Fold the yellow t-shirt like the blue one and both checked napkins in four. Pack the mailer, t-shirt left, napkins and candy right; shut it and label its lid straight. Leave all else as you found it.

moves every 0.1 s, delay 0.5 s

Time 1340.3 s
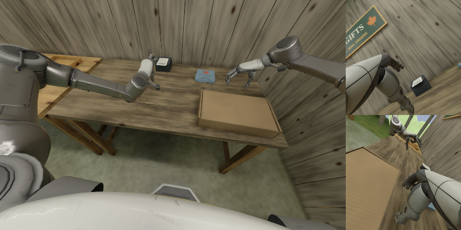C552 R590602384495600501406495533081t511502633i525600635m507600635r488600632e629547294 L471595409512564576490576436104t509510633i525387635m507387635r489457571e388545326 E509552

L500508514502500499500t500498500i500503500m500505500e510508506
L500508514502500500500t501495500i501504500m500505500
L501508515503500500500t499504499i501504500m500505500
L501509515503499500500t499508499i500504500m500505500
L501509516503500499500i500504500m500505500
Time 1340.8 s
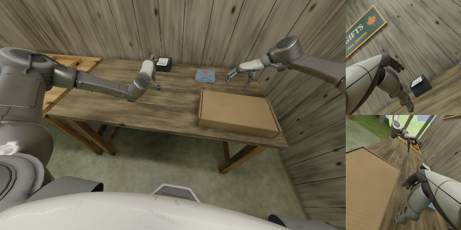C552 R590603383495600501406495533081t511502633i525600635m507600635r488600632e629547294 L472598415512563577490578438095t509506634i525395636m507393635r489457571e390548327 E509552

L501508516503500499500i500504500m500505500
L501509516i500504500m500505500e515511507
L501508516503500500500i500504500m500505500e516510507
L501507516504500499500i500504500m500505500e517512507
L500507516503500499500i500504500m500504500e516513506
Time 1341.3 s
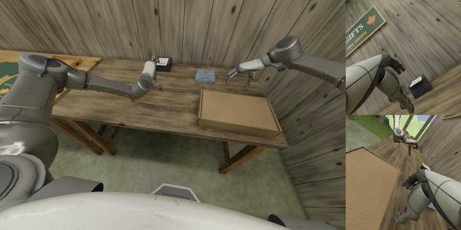C552 R590602383495600501406495533081t511502633i525600635m507600635r488600632e629546294 L472603423512559580491581442092t509509633i526401636m507401635r489457571e395553330 E509552

L500507515502500500500i500504500m500505500
L501506514502500500500i500505500
L501505514i500505500m500504500
L502504513501500500500i500505500m500503500
L501504512t501492502i500501500
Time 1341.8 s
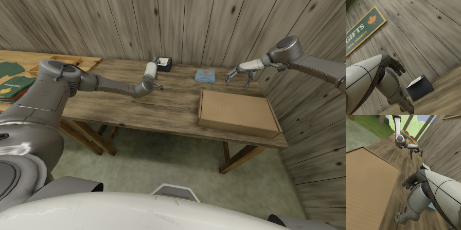C552 R590603383495600501406495533081t511502633i525600635m507600635r488600632e629547294 L473608433513554583492584446085t509510633i526407636m507409635r489457571e401559333 E509552

L501504511501500500500t501482503i499505500m500506499r500500497
L500503510t501495501i500503500m500503500r499500500
L500503509501499500500t500499499i500504500m500503500r500500501
L500502509501499499500t500499499i500504500m500502501
L501502507501500499500t501493499i500504500m500503500
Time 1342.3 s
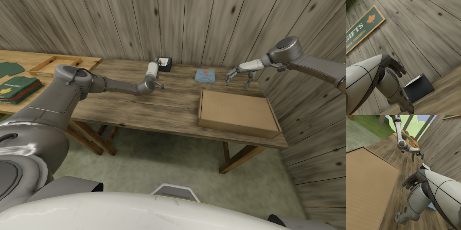C552 R590603383495600501406495533081t511502633i525600635m507600635r488600632e629547293 L474611442513552584492585448078t509509633i526415636m507415635r489457571e407564335 E509552

L500501506501500500500t502491500i500504500m500504500
L500501506t502490500e512503503
L501500504501500500500t502490500
L500499502t502490500
Lt502490500
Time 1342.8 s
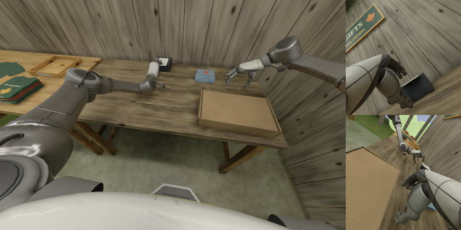C552 R590603383495600501406495533081t511502633i525600635m507600635r488600632e629547293 L474614448513551585493586450061t511498634i525421636m507420636r489457571e413568336 E509552

Lt501495500
Lt501495500
Lt500496499i500502499m500502499
Lt501490499i500505499m500505499r500500497
Lt500498500i500499500m500499500r500500499
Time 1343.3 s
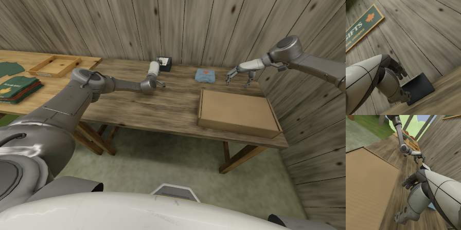C552 R590602383495600501406495533081t511502633i525600635m507600635r488600632e629546293 L475614450513550586492587451042t513482634i525424636m507424635r489457571e416569337 E509552

L501499498i500498501r500500501
hold
Lr500500501
hold
hold
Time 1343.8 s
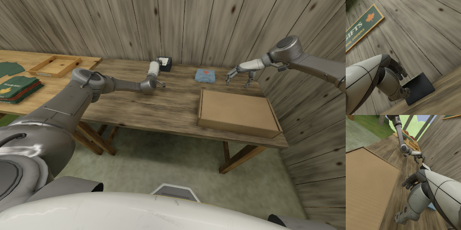C552 R590602383495600501406495533081t511502633i525600635m507600635r488600632e629546293 L475614450513550586492587451029t515472633i525427635m507427635r489457570e416569337 E509552

L499498502m500501500
L500498505t500499500i500501499
L501499506t500497500i500503500m500501500r500500499
L501499507t500499500i500501500m500501500r500500499
L501499509t500498500i500501500m500502500
L501498510t500500501m500501500r500500501
L501498510t500498500i500502500m500501500r500500501
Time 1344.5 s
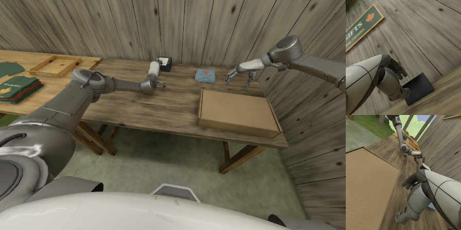C552 R590602383495600501406495533081t511502633i525600635m507600635r488600632e629546293 L475614451513550586492587451034t515474634i525424636m507424635r489457572e417569337 E509552

L501498509t500499500i500501500m500501500
L501499508
L500498508499500500500m500501500
L501498506
L500498505
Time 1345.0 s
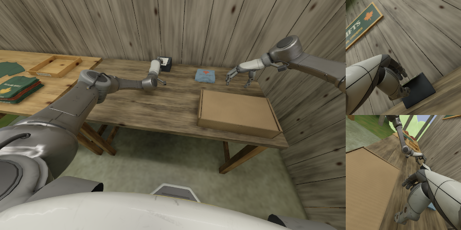C552 R590602383495600501406495533081t511502633i525600635m507600635r488600632e629546293 L476614456513550586492587451030t515472634i525426635m507426635r489457571e422571338 E509552

hold
hold
hold
Lt500499500i500502500m500501500
L499498498i500501500m501500500
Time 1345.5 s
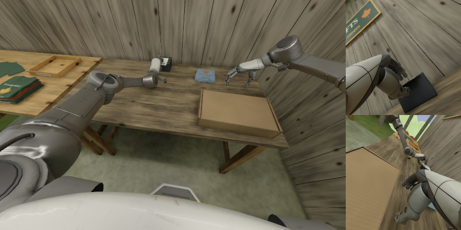C552 R590602383495600501406495533081t511502633i525600635m507600635r488600632e629546293 L476614462513551585492586450028t515471634i525427635m507427635r489457572e428573338 E509552

Lt500494499i500503500m500502500r500500499
Lt500499500i500501500m500501500r500500499
Lt500499500r499500500
Lt500494499i500504499m500503499r500500499
Lt500500501i500501500m500501500r500500501
Lt500498500i500503500m500504500
Li500500501m500501500r500500501
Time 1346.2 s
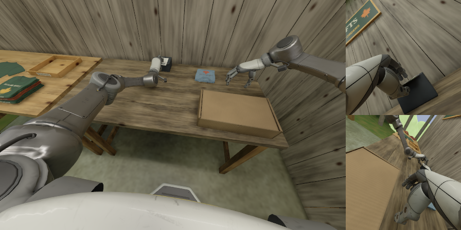C552 R590602383495600501406495533081t511502633i525600635m507600635r488600632e629546293 L476614463513551585492586450024t515469634i525429635m507428635r489457571e430574338 E509552

Lt501492498i500504499m500504499r500500498
Lt500499500i500502500m500502500r500500499
Lt500498499i500502499m500501500
Lt500494498i499504499m500503499r500499498
Lt500500501i500502501m500501501r500500501
Lt499503501i500498501m500499501
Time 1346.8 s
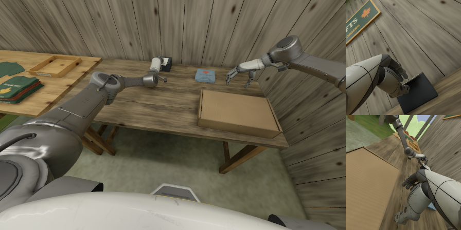C552 R590602383495600501406495533081t511502633i525600635m507600635r488600632e629546293 L476614463513551585492586450017t516466634i525432635m507432635r489457572e430574338 E509552

Lt500497499i500501499m500502499r500501500
Lt500500501i500503500m500502500r500500501
Lt500499501m500504500
Lt500499501i501503500m500503501r500500501
Lt501496500i500505500m500504500
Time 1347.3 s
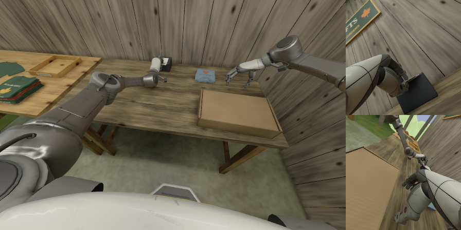C552 R590602383495600501406495533081t511502633i525600635m507600635r488600632e629546293 L476614463513551585492586450007t517459633i525437635m507436634r489456570e430574338 E509552

Lt501496500i500505500m500504500
Lt500498500i500499500m500505500
Li500503499m500501499
Lt501491497i499506498m500503498r500500498
Lt502485494i498509497m499506496r500500497
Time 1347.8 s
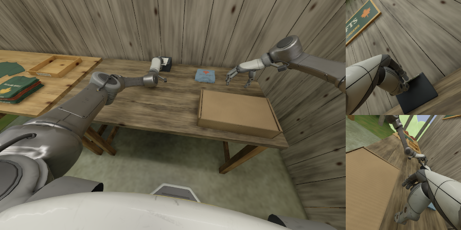C552 R590602383495600501406495533081t511502633i525600635m507600635r488600632e629546293 L476614463513551585492586450005t517460634i525439635m507439635r489457572e430574338 E509552

Lt502483493i497509496m499507496r500500497
Lt501485494i497510496m499508496r500500497
L500500498500500500500t501486495r500500497
Lt501487495r500500497
Lt501487495r500499497
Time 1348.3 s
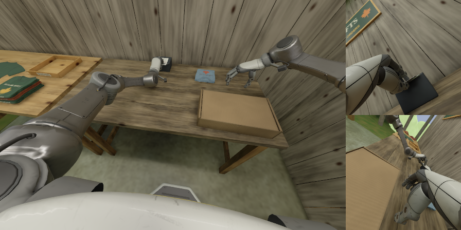C552 R590602383495600501406495533081t511502633i525600635m507600635r488600632e629546293 L476614463513550585492586450001t517458634i526441636m507441635r489457571e429574338 E509552

Lt500487495r500499497
Lt500487495r500499497
Lt500487495r500499497
Lt500487495
Lt500487495r500499499
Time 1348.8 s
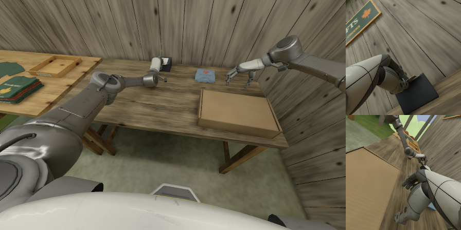C552 R590602383495600501406495533081t511502633i525600635m507600635r488600632e629546294 L477613463513550586493587451000t518456633i525442635m506442635r489457566e430574338 E509552

Lt500487495r500498499
L499499498t500487495
L499497498499500500500t500487495
L499495498t500487495
L500493499499500500500t499487495m500506497
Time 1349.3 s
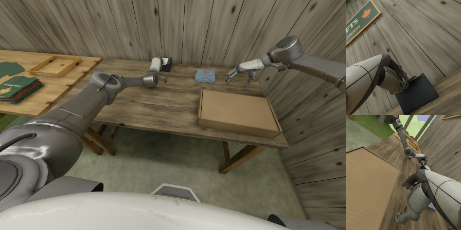C552 R590602383495600501406495533081t511502633i525600635m507600635r488600632e629546294 L477613463513550586493587451000t518456633i525442635m506442635r489455561e430574338 E509552

L500492499498500500500t499487495
L500492498t499487495
L499492498499500500500t499488495
L499493498t499488495
L499493499499500501500t499489496
L500493499t498489496
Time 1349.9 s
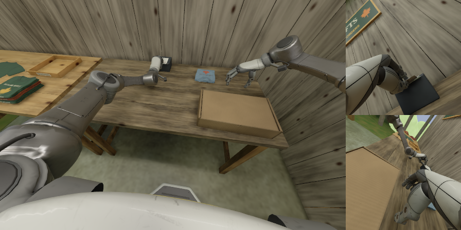C552 R590602383495600501406495533081t511502633i525600635m507600635r488600632e629546293 L477612463513551585492586450000t518455633i525443635m506442634r489453560e429572338 E509552

L500492499499500500500t498489496
L500492499t498488496i499508497
L500492500499500500500t498488496e506496502
L499493499t498488496e505494501
L499493499499500500500t498488496e504497501
